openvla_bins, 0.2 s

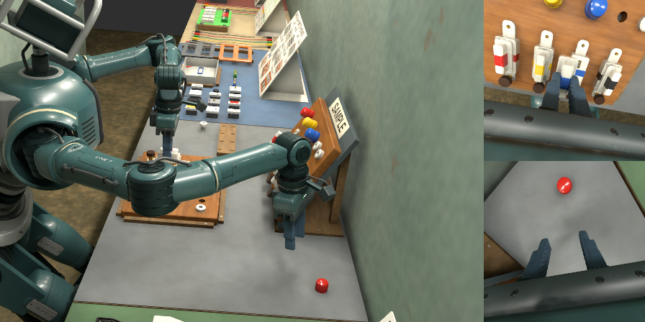R 115 167 1217, 6 91 40, -46 38 -80, 44. L -197 -24 1483, -8 88 47, -2 47 -88, 14. Base. Camera 1595, 8 -88 -46

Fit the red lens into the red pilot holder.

155 152 113 124 136 128 101 121 146 119 128 128 128 0 128 128 128
